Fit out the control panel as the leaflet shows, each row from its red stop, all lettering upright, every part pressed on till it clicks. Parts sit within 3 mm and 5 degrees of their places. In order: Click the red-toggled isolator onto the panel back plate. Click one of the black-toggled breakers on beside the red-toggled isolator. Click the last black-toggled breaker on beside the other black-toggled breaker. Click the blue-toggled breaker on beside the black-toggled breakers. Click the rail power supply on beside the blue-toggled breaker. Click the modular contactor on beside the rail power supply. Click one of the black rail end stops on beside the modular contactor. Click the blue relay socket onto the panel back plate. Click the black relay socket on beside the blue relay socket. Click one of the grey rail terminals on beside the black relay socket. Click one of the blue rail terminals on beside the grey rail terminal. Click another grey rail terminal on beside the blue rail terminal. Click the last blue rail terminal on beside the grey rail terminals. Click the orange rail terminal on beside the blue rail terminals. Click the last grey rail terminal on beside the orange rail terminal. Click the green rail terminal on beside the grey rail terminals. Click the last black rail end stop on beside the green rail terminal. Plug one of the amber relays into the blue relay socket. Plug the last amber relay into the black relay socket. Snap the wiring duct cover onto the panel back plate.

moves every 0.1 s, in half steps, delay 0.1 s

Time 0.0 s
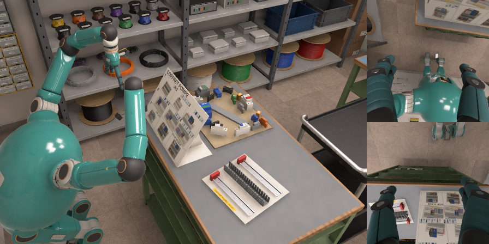C542 R460741497500600500448500585126t500425646i512574647m488574647e463719431 L427730575500600500553500415126t500575645i512426647m488426647e370707608

hold
R500496500 L500496500
R497484499e498486501 L497484499e497486499
R497468499e496470499 L497468499e495470497
R497456499e494458500 L497456499501500497500e494458494
R497448499501500497500e492456503 L497448499e496454489
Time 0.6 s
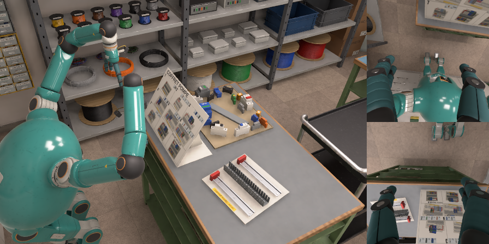C542 R460736497501600501448500586126t500425646i512574647m488574647e462715431 L427724575500600500553500415126t500575645i512426647m488426647e370703607

R500448500e492454501 L499448498e496454487
R500456500e494456500 L499454498e497456491
R499458498e495458497 L500458500e496458495
R497456499e493454498 L500456500e494456494
R498456501e493456498 L497456499e494456494
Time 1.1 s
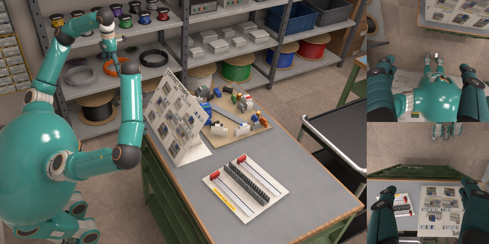C542 R459722497502600501448500585126t500425646i512574647m488574647e460703431 L427711575501600501553500415126t500575645i512426647m488426647e369691604

R500458500e494456500 L497456499e494456494
R500456500e493456498 L500456500e493456492
R500458500e493456498 L502458499e495458491
R502462499e494460500 L503462501e498462494
R503472501e497466499 L503472503e497466497
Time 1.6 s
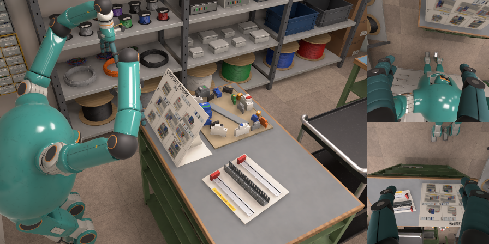C542 R459711497502600501448500585126t500425646i512574647m488574647e458691431 L426700575501600501553500415126t500575645i512426647m488426647e367678602

R505488503498500501500e497474499 L506490504e497476499
R506502504499500503500 L508504504499500503500
R505504503 L505506503
hold
R497494499
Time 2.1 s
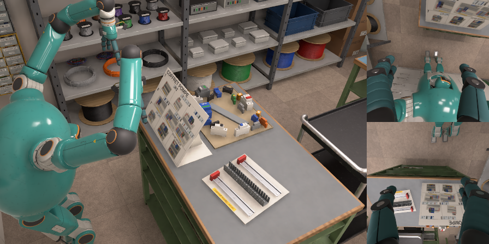C542 R461709497500600500448500585126t500425646i512574647m488574647e458686431 L428697576499600500553500415126t500575645i512426647m488426647e368674602

hold
B500500499
B501501495
B503501489
B505502482
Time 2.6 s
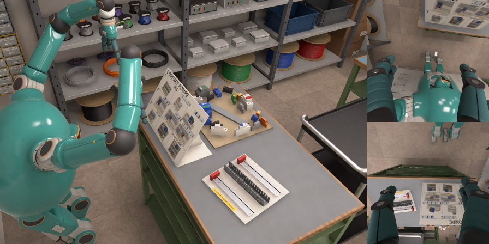C542 R460708496500600501449500586126t500425646i512574647m488574647e457686431 L428697575500600500552500414126t500575645i512426647m488426647e368674602

B507503475
L500500500 B509503467
B511504461
B512504455
B514505449
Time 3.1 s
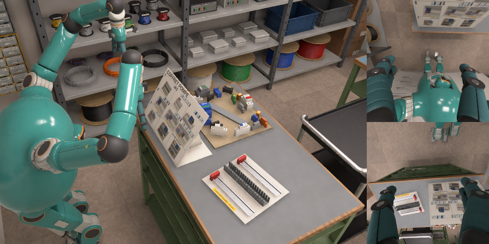C542 R463708489501600501458500591126t500425646i512574647m488574647e453686423 L439697570500600500543500410126t500575645i512426647m488426647e382674603

B515506443
B517506438
B518506434
B519506430
B520507426
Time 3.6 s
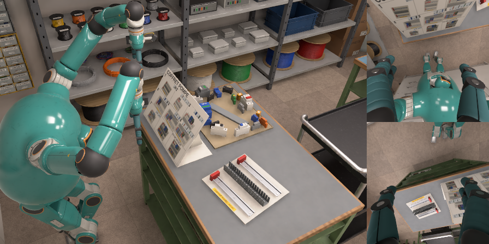C542 R464708469501600500481500598126t500425646i512574647m488574647e440686409 L461697553500600500519500402126t500575645i512426647m488426647e411674600

B521507423
B522507420
B522507418
B522508417
B523508417
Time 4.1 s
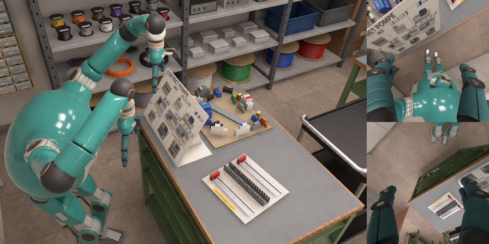C542 R460708445501600500512500599126t500425646i512574647m488574647e420686395 L482697526500600500489500401126t500575645i512426647m488426647e447674586

B523507416
B523507417
B522507418
B522507420
B521507422
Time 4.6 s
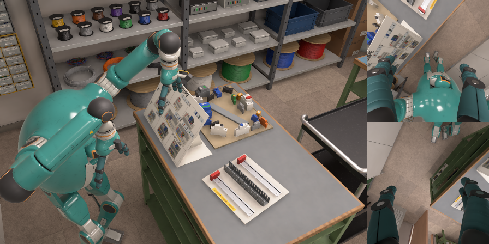C542 R448708422501600500542500591126t500425646i512574647m488574647e394686388 L494697493500600500459500409126t500575645i512426647m488426647e480674560

B520507425
B519507428
B518507432
B517506437
B516505442
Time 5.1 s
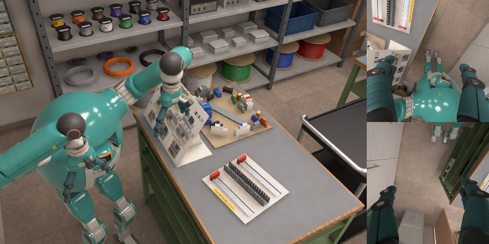C542 R432708407501600500565500576126t500425646i512574647m488574647e370686388 L496697462500600500435500424126t500575645i512426647m488426647e501674530

B515505448
B513505453
B511504459
B509503466
B507503473
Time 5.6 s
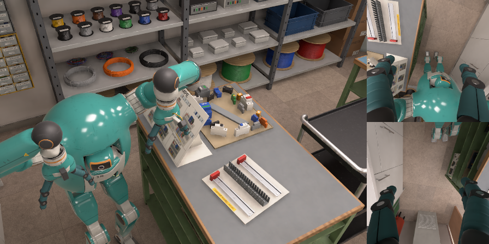C542 R419708399501600500578500563126t500425646i512574647m488574647e354686392 L492697442500600500423500437126t500575645i512426647m488426647e510674506

B505502479
B504502486
B502501494
hold
hold
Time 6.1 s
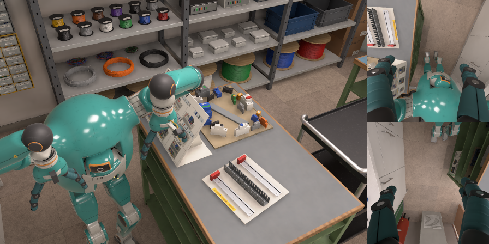C542 R415708397501600500581500558126t500425646i512574647m488574647e349686395 L491697436500600500419500441126t500575645i512426647m488426647e512674498

hold
hold
hold
hold
L497500499
L495498497499502503500
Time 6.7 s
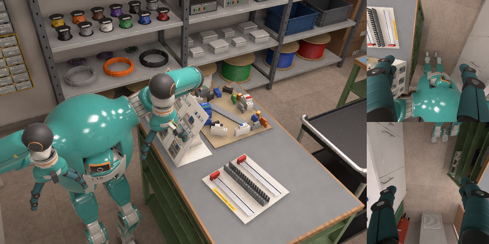C542 R415708397501600500581500558126t500425646i512574647m488574647e349686395 L491697436500600500419500441126t500575645i512426647m488426647e512674498

L492496496497504503500
L489494493497506505500
L484492490496508506500
L482492489494510508500e502510487
L477490489493512511500e503512484
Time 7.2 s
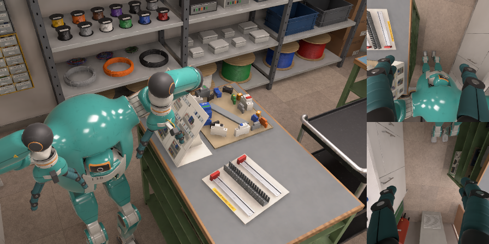C542 R415708397501600500581500558126t500425646i512574647m488574647e349686395 L487695434496600497416495446126t500575645i512426647m488426647e511674497

L475488487494514513500e501512483
L472484486492516513500e499510484
L470484485490516516500e500512481
L468480485489518518500e500512481
L466478486490520520500e501518477
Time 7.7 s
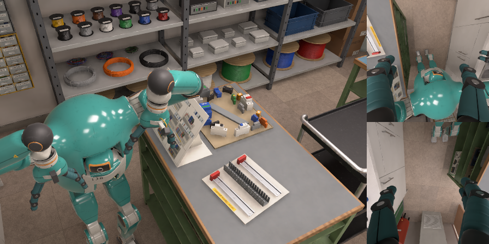C542 R415708397501600500581500558126t500425646i512574647m488574647e349686394 L479691430482598491411480459126t500575645i512426647m488426647e512677492

L466476486488520521500e501518477
L467472488487522523500e501518479
L467470490486524528500e503522478
L469466489485524530500e503526476
L473462490485524532500e500528475
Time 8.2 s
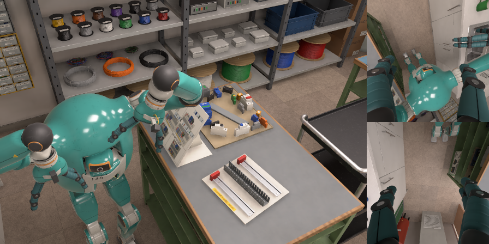C542 R415708397501600500581500558126t500425646i512574647m488574647e349685395 L470684426461591486411459479126t500575645i512426647m488426647e512682486

L477460493484524535500e502530474
L481458494483524537500e501530472
L490456495483522539500e502534474
L499454496483522544500e503536472
L509454497482522546500e506540475
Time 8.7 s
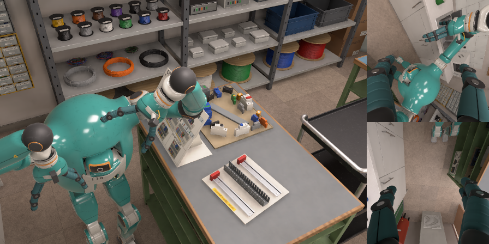C542 R415708397501600500581500558126t500425646i512574647m488574647e349686394 L464671424428567485431428509126t500575645i512426647m488426647e512690479

Re501504497 L520454496480520549500e505542475
L530456496481520551500e502546474
L541456497481518552500e501544477
L556468492483516556500e503554476
L569474492483514558500e505552477
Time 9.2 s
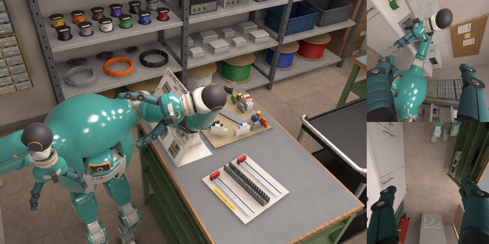C542 R415708397501600500581500558126t500425646i512574647m488574647e349686394 L470659423405529491469410531126t500575645i512426647m488426647e513701472

L580480493486512559500e501554479
L585486495491514562500e497556478
L583490502497520562500e490552476
L575494509507534561500e480548471
L562492522521554556500e465540465
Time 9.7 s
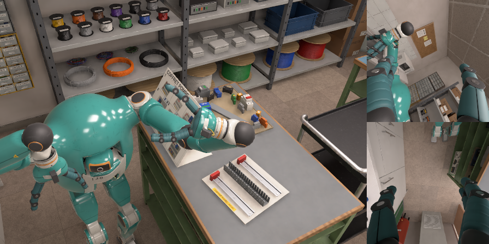C542 R415708397501600500581500558126t500425646i512574647m488574647e349686394 L493652423406467507532414540126t500575645i512426647m488426647e512716466

L544490532529574543500e454528463
L528490535528584527500e446514465
L517498532523586511500e447508467
L513500532515586501500e446498471
L514504531507584496500e446494476
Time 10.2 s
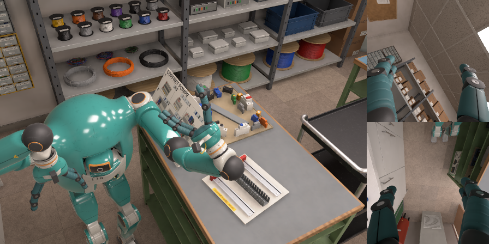C542 R415708397501600500581500558126t500425646i512574647m488574647e349686394 L504650433441436549565426482126t500575645i512426647m488426647e501723457

L517508532499582492500e446492478
L527514537489580491500e445490480
L548518556470576497500e446482484
L574528579451558512500e456474489
L593536604438530535500e473464496
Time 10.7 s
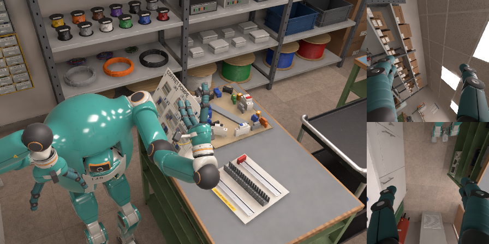C542 R415708397501600500581500558126t500425646i512574647m488574647e349686394 L514653446489448584535418454126t500575645i512426647m488426647e486721451

L605544627434506562500e493456504
L608554643435492583500e511450513
L601566648436490595500
L587578638440496598500
L573584619443504595500
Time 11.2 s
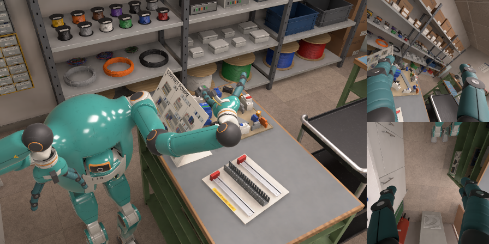C542 R415708397501600500581500558126t500425646i512574647m488574647e349686394 L542670482503506600583445501126t500575645i512426647m488426647e486710453

L564590597445512588500
L559592575444522580500
L555594551443532571500
L552592525443538563500
L549584501444542554500
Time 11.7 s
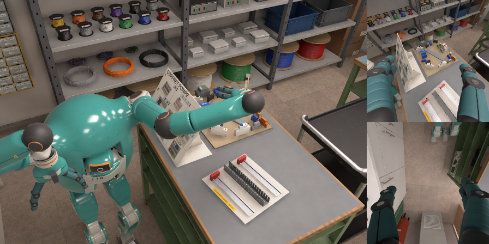C542 R415708397501600500581500558126t500425646i512574647m488574647e349686394 L558696503496556583598519492126t500575645i512426647m488426647e493697461

L544572481445546543500
L539558464446548533500
L534546451447548526500
L528534444452546520500
L525524441454542515500
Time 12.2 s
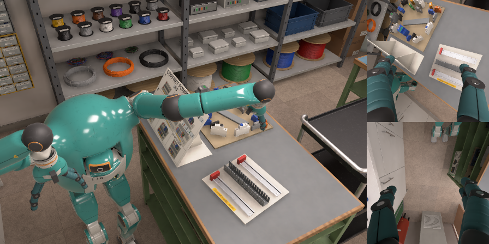C542 R415708397501600500581500558126t500425646i512574647m488574647e349686394 L570714494499588547572533439126t500575645i512426647m488426647e499686471

L519514443459538511500
L513504445463534508500
L508498449466530505500
L506496456472526503500
L505494463476522504500
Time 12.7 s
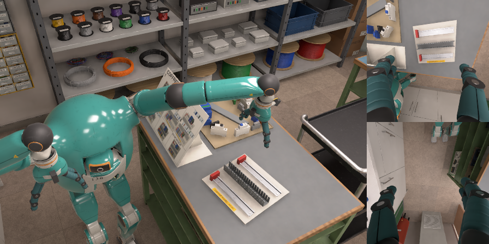C542 R415708397501600500581500558126t500425646i512574647m488574647e349686394 L574717478500599513545512411126t500575645i512426647m488426647e502679479

L503494472482516502500
L502496480487510500500
L501496489492506501500
hold
L499500498
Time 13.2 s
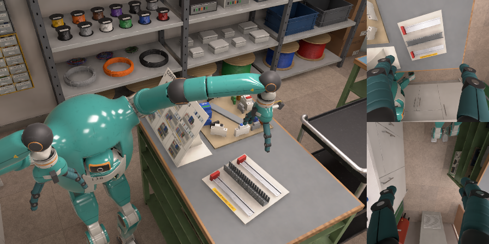C542 R415708397501600500581500558126t500425646i512574647m488574647e349686394 L575716472500600500534500406126t500575645i512426647m488426647e503677483

hold
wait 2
B503503497
B508507492
B511509489
B508506493
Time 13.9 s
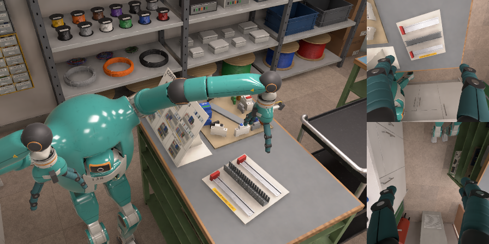C542 R415708397501600499582500558126t500425646i512574647m488574647e350686394 L575716470500600500534500406126t500575645i512426647m488426647e505677481

hold
hold
hold
hold
hold
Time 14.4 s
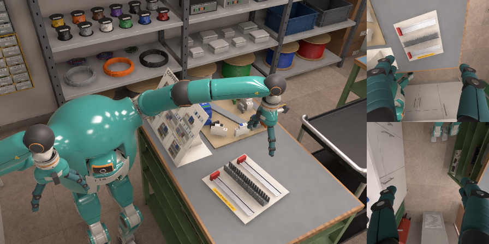C542 R416708396501600499583500556126t500425646i512574647m488574647e351686394 L577715467500600500532500405126t500575645i512426647m488426647e507677479

hold
hold
hold
hold
L503504509500494500500t500497500i500503500m500503500
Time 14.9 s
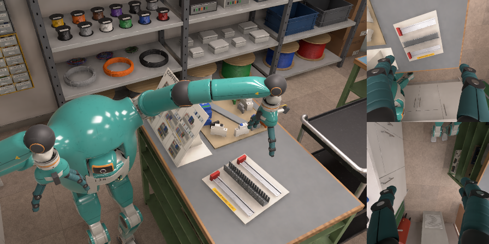C542 R417708396501600500583500556126t500425646i512574647m488574647e351686394 L578716467500600500532500405126t500575645i512426647m488426647e507677479

L504510526501484502500t500489500i500511500m500511500
L507520554499468503500t500488500i500512500m500512500
L511532585497450503500t500489500i500511500m500511500
L514542607497436503500t500492500i500511500m500511500
L516546619497430505500t500494500i500511500m500511500
